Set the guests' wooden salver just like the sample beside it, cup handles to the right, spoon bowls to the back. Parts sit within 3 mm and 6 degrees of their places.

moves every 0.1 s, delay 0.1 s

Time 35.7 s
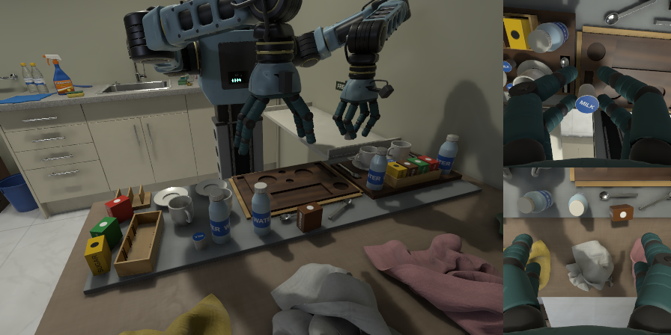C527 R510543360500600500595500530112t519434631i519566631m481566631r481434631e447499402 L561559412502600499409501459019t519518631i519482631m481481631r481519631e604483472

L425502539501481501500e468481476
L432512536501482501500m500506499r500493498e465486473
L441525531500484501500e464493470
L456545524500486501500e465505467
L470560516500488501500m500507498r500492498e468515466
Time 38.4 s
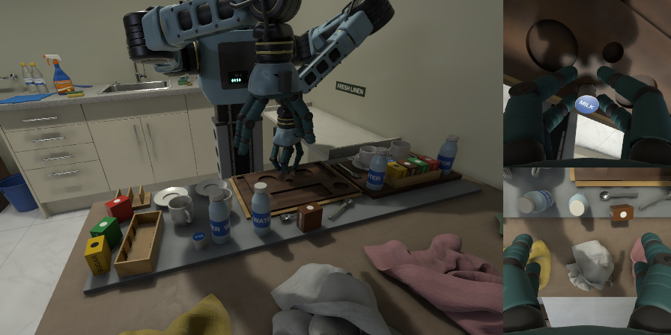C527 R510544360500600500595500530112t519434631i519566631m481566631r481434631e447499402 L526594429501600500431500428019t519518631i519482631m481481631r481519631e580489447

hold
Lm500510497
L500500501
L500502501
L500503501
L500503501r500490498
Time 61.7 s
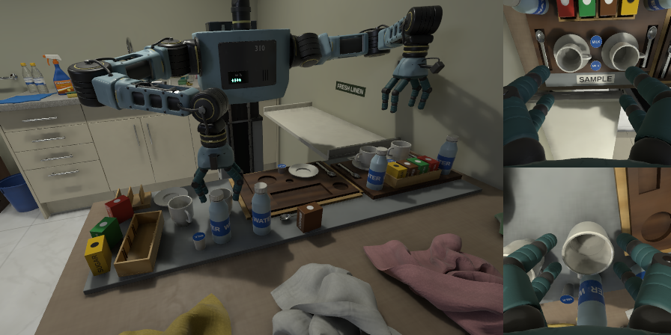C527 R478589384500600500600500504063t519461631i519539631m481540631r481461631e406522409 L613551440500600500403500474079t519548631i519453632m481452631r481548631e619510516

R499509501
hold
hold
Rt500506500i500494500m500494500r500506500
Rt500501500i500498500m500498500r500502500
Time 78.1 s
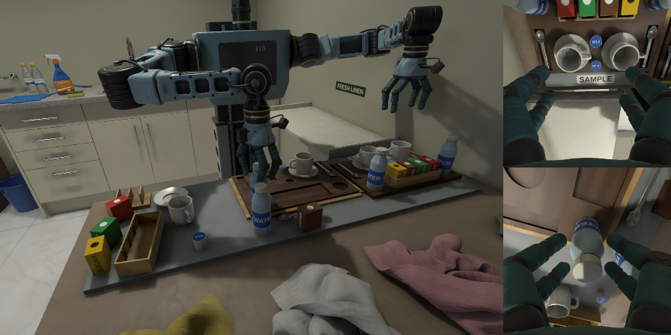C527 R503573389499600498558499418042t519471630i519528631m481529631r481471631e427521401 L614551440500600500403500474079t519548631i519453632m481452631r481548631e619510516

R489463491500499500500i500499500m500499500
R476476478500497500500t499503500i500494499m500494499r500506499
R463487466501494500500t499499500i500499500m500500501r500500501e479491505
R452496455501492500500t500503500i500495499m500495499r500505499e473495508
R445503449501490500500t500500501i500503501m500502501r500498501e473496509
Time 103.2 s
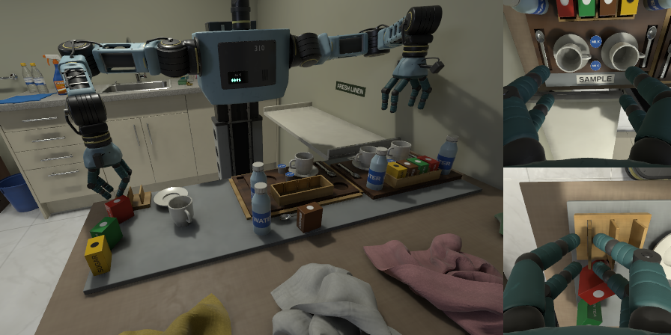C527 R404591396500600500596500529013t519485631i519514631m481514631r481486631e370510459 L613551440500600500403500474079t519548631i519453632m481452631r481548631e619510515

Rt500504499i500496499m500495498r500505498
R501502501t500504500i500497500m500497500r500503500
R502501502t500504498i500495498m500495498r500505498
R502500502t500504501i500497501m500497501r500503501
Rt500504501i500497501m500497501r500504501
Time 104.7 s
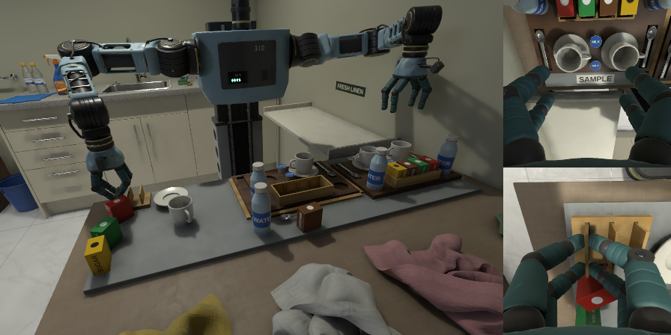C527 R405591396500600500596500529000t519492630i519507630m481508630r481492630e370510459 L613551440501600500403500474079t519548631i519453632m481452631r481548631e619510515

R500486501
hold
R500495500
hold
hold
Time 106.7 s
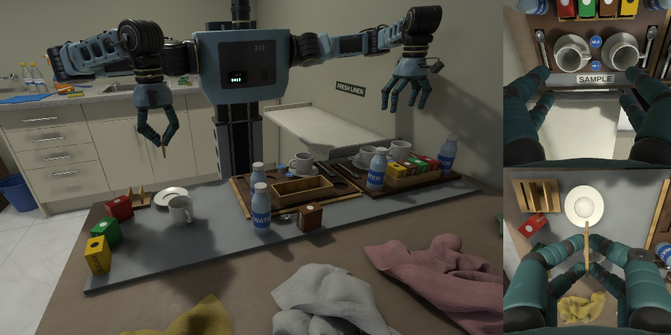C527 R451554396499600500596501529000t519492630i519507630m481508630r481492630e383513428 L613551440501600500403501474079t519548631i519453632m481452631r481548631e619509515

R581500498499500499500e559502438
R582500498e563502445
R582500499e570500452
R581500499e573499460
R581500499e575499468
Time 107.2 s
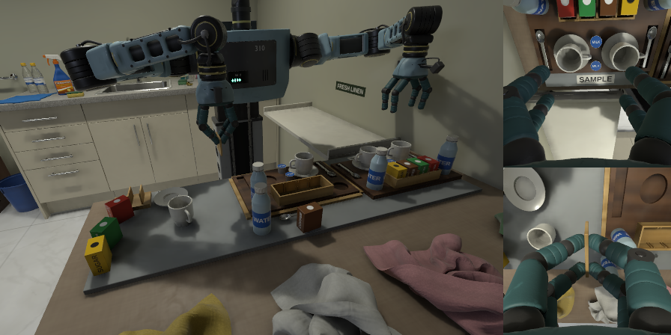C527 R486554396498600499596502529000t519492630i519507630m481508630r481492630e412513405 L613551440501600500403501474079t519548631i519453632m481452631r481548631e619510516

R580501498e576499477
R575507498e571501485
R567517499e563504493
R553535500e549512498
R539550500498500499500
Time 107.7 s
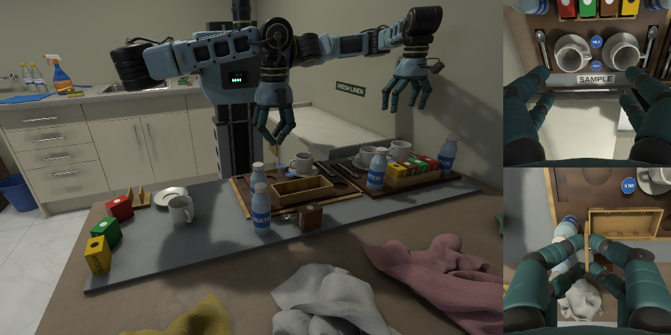C527 R517559396498600499596502529000t519492630i519507630m481508630r481492630e442514400 L614551440500600500403500474079t519548631i519453632m481452631r481548631e619510516

R523556500
R511553500
R503542500
R500531501
R499517501
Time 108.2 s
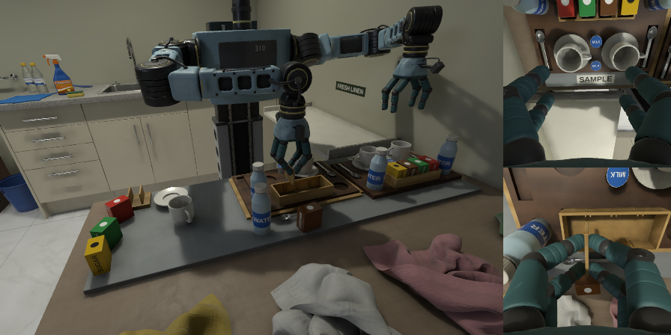C527 R523580396498600498596502529000t519492630i519507630m481508630r481492630e447523401 L613551440500600500403500474079t519548631i519453632m481452631r481548631e619510516

R499508501
hold
hold
hold
R499500501500500499500
R499501501
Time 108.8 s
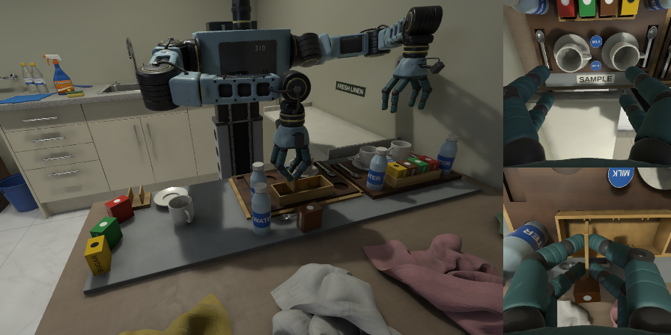C527 R523582396499600498596502529000t519492630i519507630m481508630r481492630e447524402 L614551440500600500403500474079t519548631i519453632m481452631r481548631e619510516

R499503501
R499506501
R499508501
R499508501
R499506501
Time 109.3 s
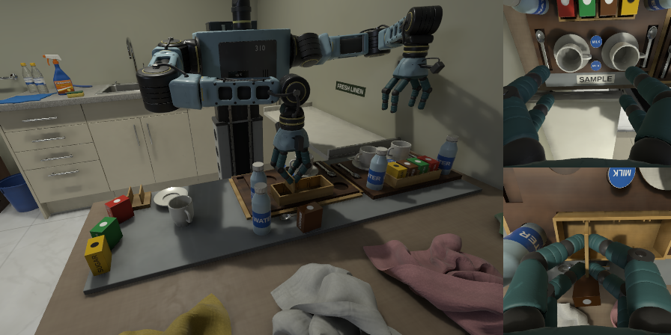C527 R523584396499600498596501529000t519492630i519507630m481508630r481492630e447525402 L614551440500600500403500474079t519548631i519453632m481452631r481548631e619510516

hold
hold
hold
R499503501
R499507500
R499511500
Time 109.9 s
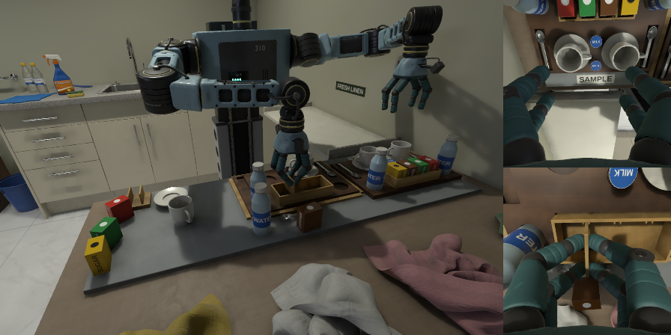C527 R524586396500600498596501529000t519492630i519507630m481508630r481492630e447526402 L614551440500600500403500474079t519548631i519453632m481452631r481548631e619510516

R498511501
R498510501
R498507501t500505498i500491495m500491495r500510495
R499504500t500502500i500497499m500497499r500503499
Rt500499500i500501500m500501500r500499500
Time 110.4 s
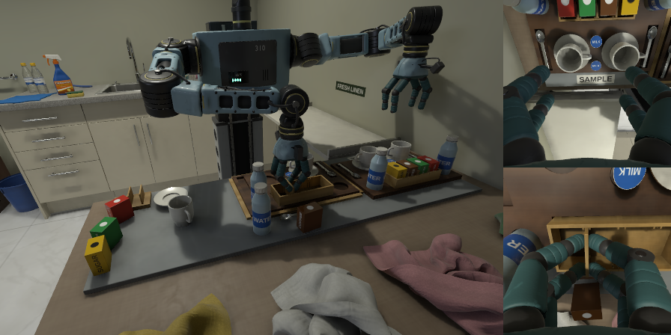C527 R523590396500600498596501529000t519492630i519508630m481508630r481492630e447528402 L614551440500600500403500474079t519548631i519453632m481452631r481548631e619510516

Rt500497500i500503500m500503500r500497500
Ri500503500m500503500r500497500
Rt500498500
Rt500498500i500502500m500502500r500497500
Rt500498501i500503501m500503501
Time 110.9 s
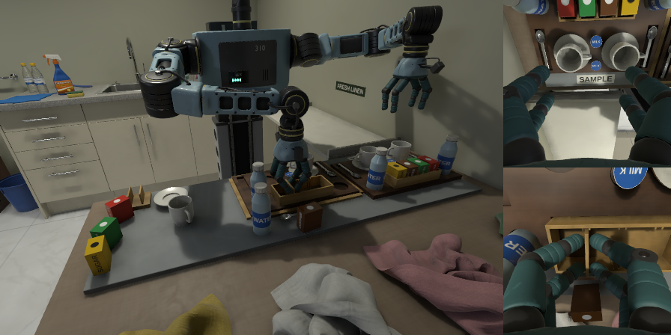C527 R523590396500600498596501529006t519489630i519511630m481511630r481489630e447528402 L614551440500600500403500474079t519548631i519453632m481452631r481548631e619510516

R499498501t500498501i500503501r500497501
R499491501t500498501
R498481501
R497465501t500499500i500501500m500501500e498481496
R493451501
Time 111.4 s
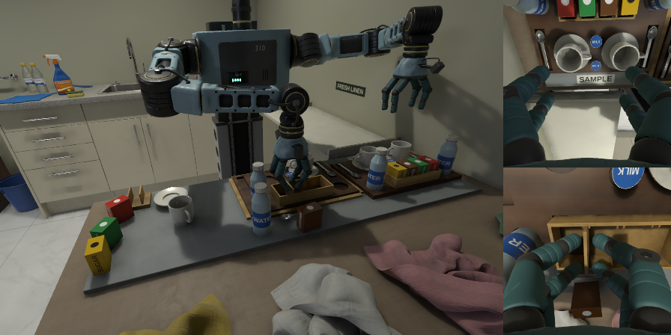C527 R523587396500600498596501529012t519486631i519514631m481514631r481486631e447526402 L614551440500600500403500474079t519548631i519453632m481452631r481548631e619510516

R484442502i500501500
R471441503
R454454504
R439471504501500500500
R427487504
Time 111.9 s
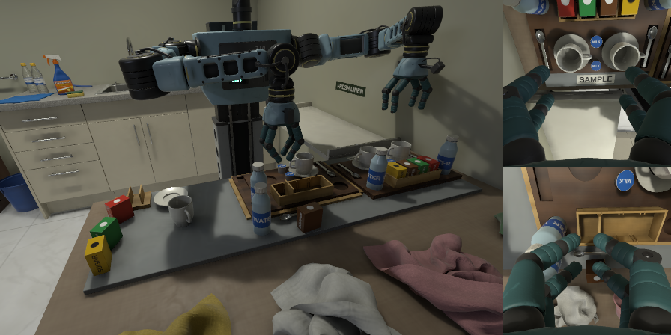C527 R513565397500600497596500529013t519486631i519515631m481514631r481486631e433517400 L614551440500600500403500474079t519548631i519453632m481452631r481548631e619510516

R421495505e428497519
R418499506
R418500507
R417500507502499501500
R417500506
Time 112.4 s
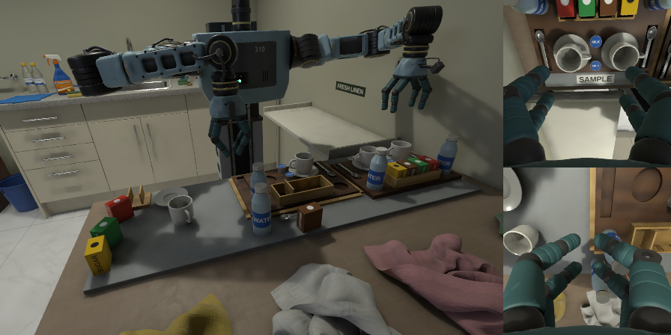C527 R479562397501600498596500529013t519486631i519515631m481514631r481486631e400516412 L613551440500600500403500474079t519548631i519453632m481452631r481548631e619511516

R417500506
R417500506
R417500507
R418501507
R420503506
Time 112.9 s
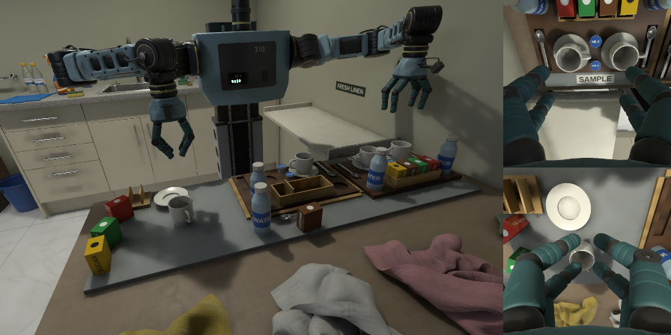C527 R444562397501600499595499530013t519486631i519515631m481514631r481486631e376513440 L613551440500600500403500474079t519548631i519453632m481452631r481548631e619511515

R424508506
R435523505
R448538504
R466548503501500501500
R480549502
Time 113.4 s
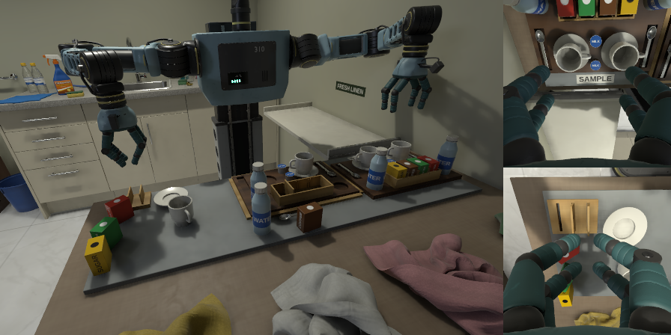C527 R416571398501600500595499530013t519486631i519515631m481514631r481486631e370510460 L613551440500600500403500474079t519548631i519453632m481452631r481548631e619511515

R490541502
R496530502
R499517502
hold
hold
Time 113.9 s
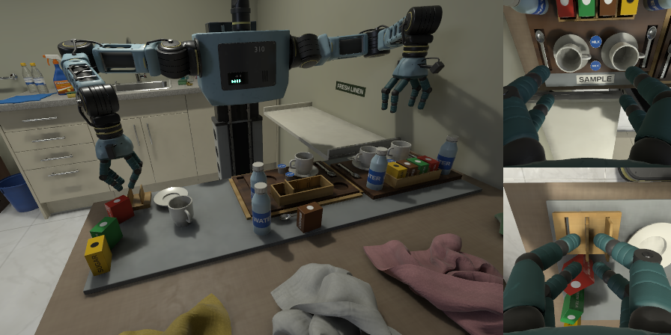C527 R412586398501600500595499530013t519486631i519515631m481514631r481486631e370510459 L613551440501600500403500474079t519548631i519453632m481452631r481548631e619511515

hold
hold
R498504500
R497509500499501501500
R498514500
R499515500
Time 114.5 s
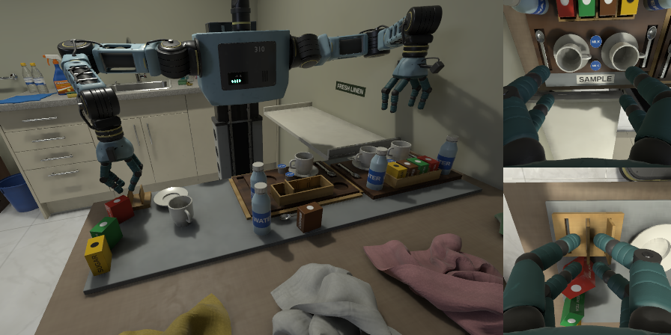C527 R412588398500600500596500529013t519486631i519515631m481514631r481486631e371510458 L613551440500600500403500474079t519548631i519453632m481452631r481548631e619511515

R499514500
R500511501t500504500i500496500m500496500r500504500
Rt500503499i500495498m500495498r500505498
R501502501500500500500t500503500i500496500m500497500r500503500
R502500501t500503499i500496498m500496498r500505498
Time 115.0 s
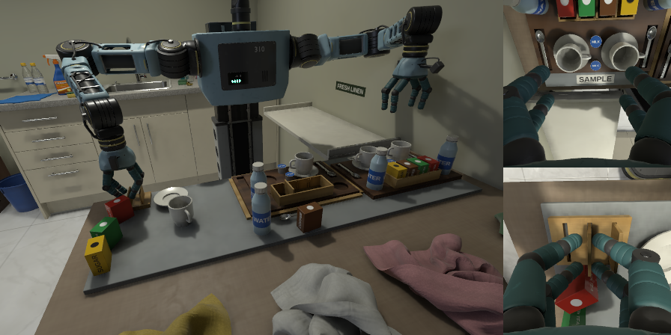C527 R412593398500600500596501529007t519488631i519511630m481511630r481489630e371510456 L613551440500600500403500474079t519548631i519453632m481452631r481548631e619511515

Rt500503501i500498501m500498501r500503501
Rt500504501i500497501m500497501r500503501
Rm500503501r500498501
Rt500501499i500499499m500499499r500502499
R500500501t500505497i500493496m500492496r500508496
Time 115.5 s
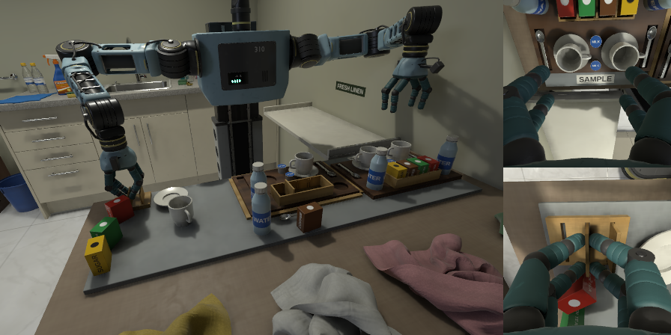C527 R412593398500600500596501529002t519492632i519509631m481511631r481491631e371510456 L613551440500600500403500474079t519548631i519453632m481452631r481548631e619511515

Rt500509495i500487493m500486494r500514493
R500499501t500510495i500485492m500485493r500515493
R500497501i500486493
R500494501m500487494
R500490501
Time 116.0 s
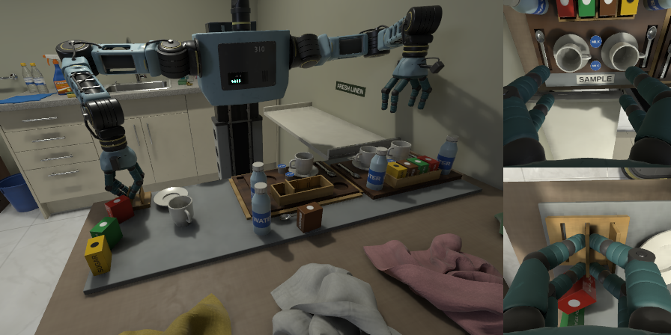C527 R412592398500600500596500529000t519493630i519508630m481508630r481493630e371510456 L613551440500600500403500474079t519548631i519453632m481452631r481548631e619511515

R500486501
R500485501
R500486501e499501504
R500491501e499503503
hold
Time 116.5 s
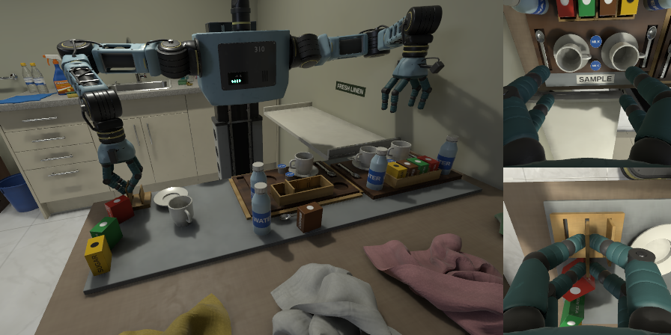C527 R412587398500600500596501529000t519493630i519508630m481508630r481493630e370510458 L613551440500600500403500474079t519548631i519453632m481452631r481548631e619510515

hold
hold
hold
R500489501
R503477501
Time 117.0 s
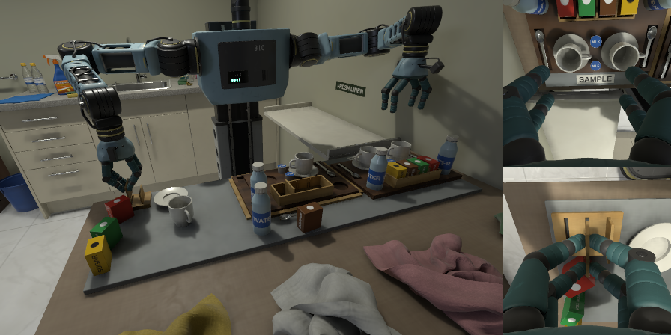C527 R412586398500600500596500529000t519493630i519508630m481508630r481493630e370510459 L613551440500600500403500474079t519548631i519453632m481452631r481548631e619510515

R511461501
R521452501
R536448499
R550451499
R562458498
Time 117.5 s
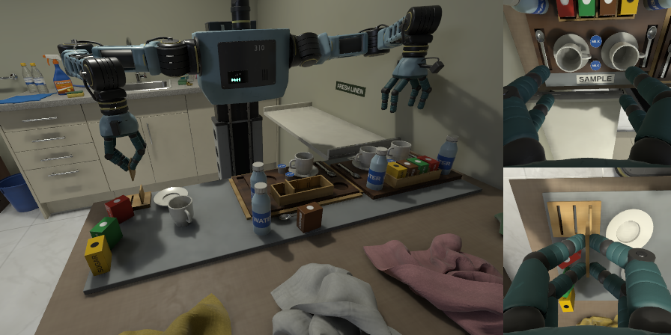C527 R423566398499600499596501529000t519493630i519508630m481508630r481493630e371511454 L613551440501600500403500474079t519548631i519453632m481452631r481548631e619510515

R569466498
R574475499
R576482499
R578487499499500499500e545503429
R579491499e554500433
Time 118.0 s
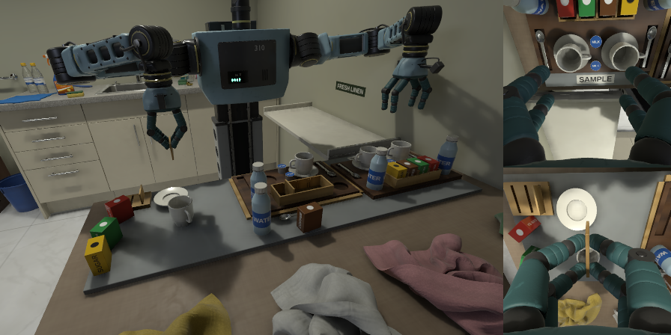C527 R454556398499600499596501529000t519493630i519508630m481508630r481493630e385513426 L613551440501600500403501474079t519548631i519453632m481452631r481548631e619510515

R579494499e560499440
R579497499e566499446
R579500499e570499455
R579502499499499499500e573499463
R579506499e574500471
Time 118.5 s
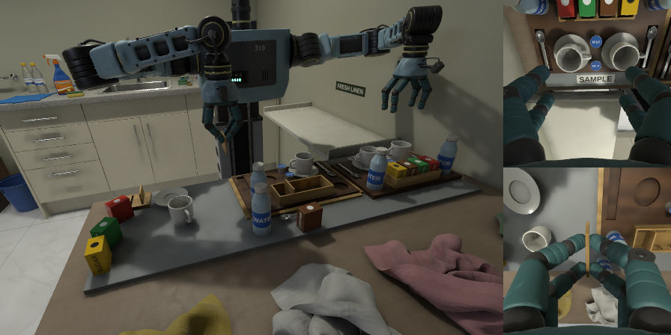C527 R488554398498600499596502529000t519493630i519508630m481508630r481493630e414513404 L613551440501600500403501474079t519548631i519453632m481452631r481548631e619510516

R578510500e575502479
R576516499e573502487
R573523499
R566533499
R557542500
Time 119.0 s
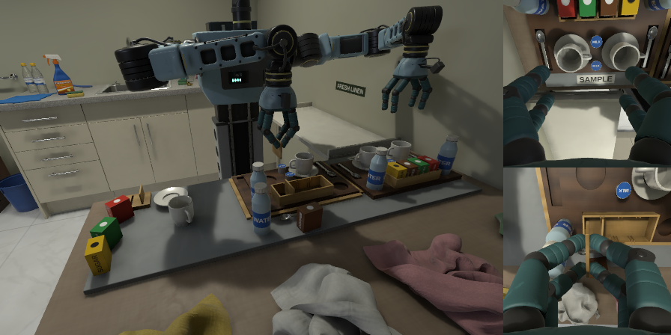C527 R521562399498600499595502530000t519493630i519508630m481508630r481493630e445514400 L614551440501600500403500474079t519548631i519453632m481452631r481548631e619510516

R540547500
R525546500
R511538500
R504529501
R500516501499500499500
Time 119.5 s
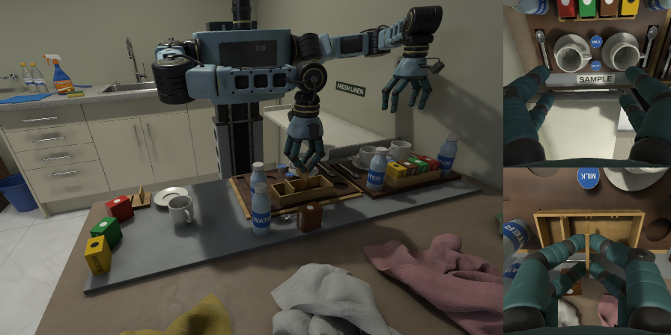C527 R532580399499600499595502530000t519493630i519508630m481508630r481493630e456522403 L613551440500600500403500474079t519548631i519453632m481452631r481548631e619510516

hold
R499502501
Rt500508497i500485493r500513494
hold
hold
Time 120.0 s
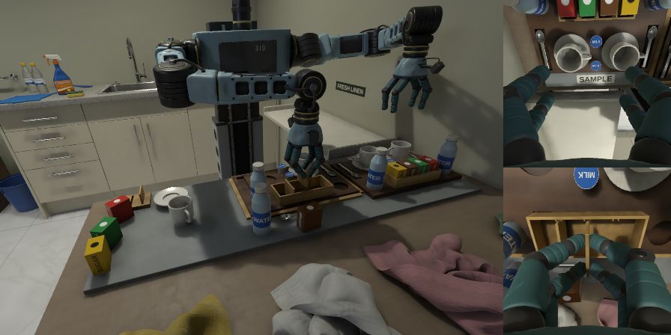C527 R532582399499600498596501530000t519493630i519508630m481508630r481493630e456523403 L614551440500600500403500474079t519548631i519453632m481452631r481548631e619510516

R499500500
R498501500
R498504500
R498506500
R499508501
R499508501
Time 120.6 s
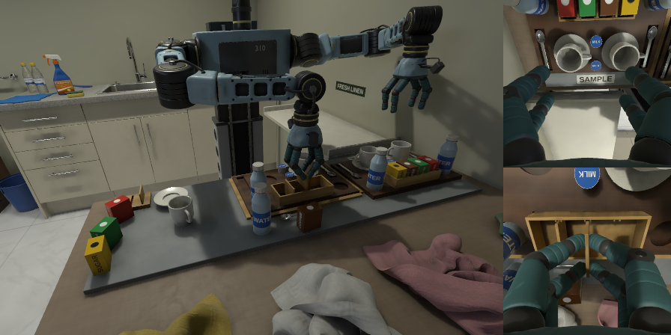C527 R532583399499600498596501530000t519493631i519508630m481508630r481493630e456524403 L614551440500600500403500474079t519548631i519453632m481452631r481548631e619510516

hold
hold
hold
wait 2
R499504501
R499508501
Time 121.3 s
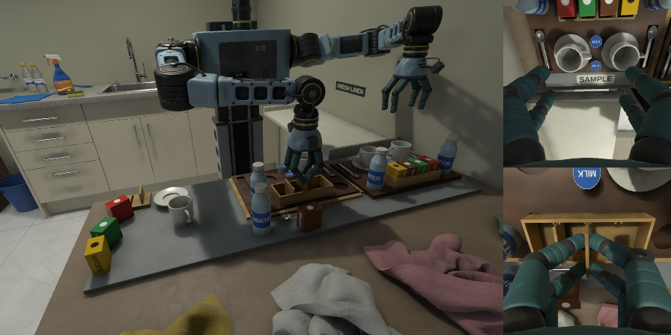C527 R532585399499600498596501530000t519493631i519508630m481508630r481493630e456525404 L614551440500600500403500474079t519548631i519453632m481452631r481548631e619510516

R499511501
R499512500
R499510500
R499507501t500507497i500489495m500490496r500510496
R499504501t500502499i500496499m500497499r500503499
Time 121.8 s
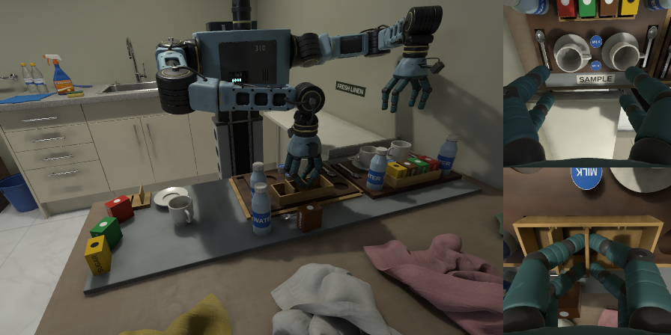C527 R532590399499600498596501530000t519493631i519508630m481508630r481493630e456527404 L614551440500600500403500474079t519548631i519453632m481452631r481548631e619510516

Rt500499500i500501500m500501500r500499500
Rt500497500i500503500m500503500r500497500
Rt500495500i500505500m500505500r500496500
Rt500496500
Rt500497500i500502500m500502500r500497500
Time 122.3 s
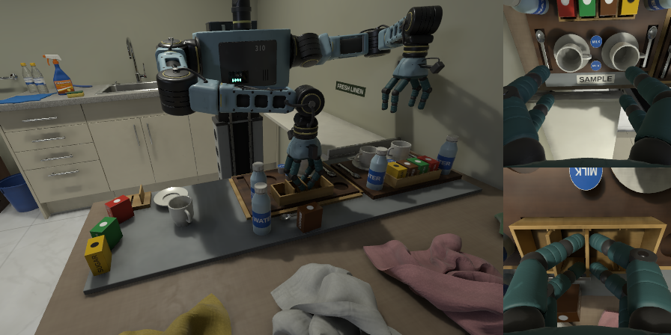C527 R532591399499600498596501530007t519489631i519512630m481512630r481490631e456528404 L614551440500600500403500474079t519548631i519453632m481452631r481548631e619510516

Rt500498500i500501500m500501500r500497500
R498498501i500501500
R498491501t500499500r500498500
R498480501m500501500e500489498
R497463501i500501500e498480496
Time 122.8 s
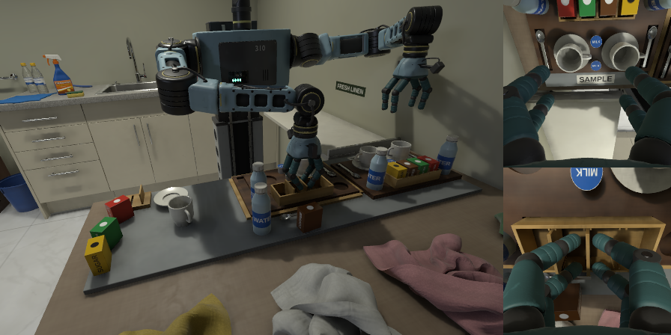C527 R532588399499600498596501530012t519486631i519514630m481514630r481486631e456526404 L614551440500600500403500474079t519548631i519453632m481452631r481548631e619510516

R494449501
R483441501
R471441502
R452455503
R438472504
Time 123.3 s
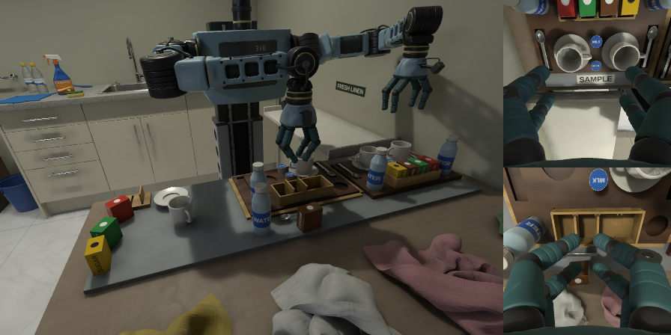C527 R524566399500600498596501530013t519486631i519514631m481515630r481486631e447516401 L614551440500600500403500474079t519548631i519453632m481452631r481548631e619510516

R426487505e430497503
R420495505e425498510
R417499506501500501500e423498518
R417500506 Le499501499
R417500506502500501500
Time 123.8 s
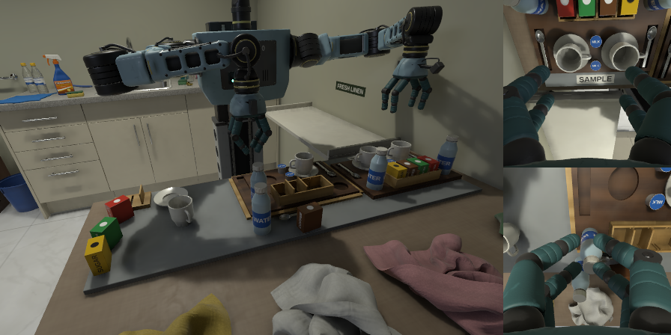C527 R491563399500600497595500530013t519486631i519514631m481515630r481486631e414515404 L613551440500600500403500474079t519548631i519453632m481452631r481548631e619511516

R417499506
R416501506
R416501506
R416500506501500501500
R417501506
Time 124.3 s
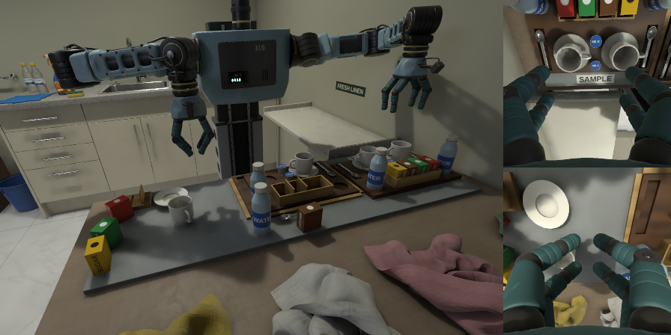C527 R455562400501600499595500530013t519486631i519514631m481515630r481486631e383514428 L613551440500600500403500474079t519548631i519453632m481452631r481548631e619510516

R418503506
R422508506
R433522505
R448537504
R465548503501499501500
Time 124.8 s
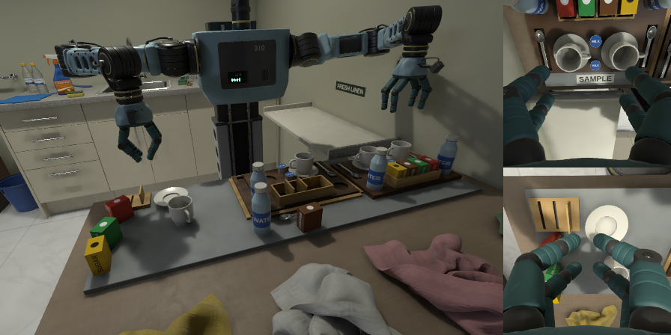C527 R425569400501600499595499530013t519486631i519514631m481515630r481486631e371510455 L613551440500600500403500474079t519548631i519453632m481452631r481548631e619510515

R479550502e499502506
R490541502
R496530501
R499516502
hold
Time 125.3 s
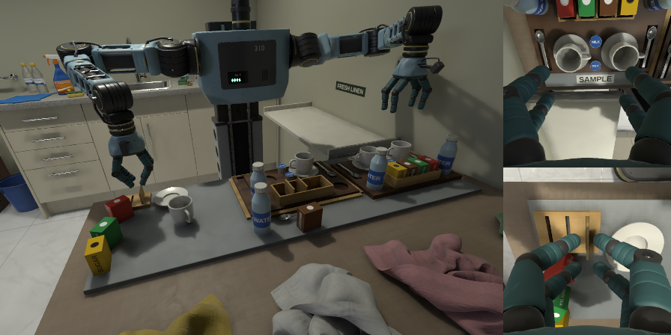C527 R419585400500600500595500531013t519486631i519514631m481515630r481486631e371511456 L613551440500600500403500474079t519548631i519453632m481452631r481548631e619510515

hold
hold
R500505500499501500500
R500510500499502501500
R500514500
R500515501
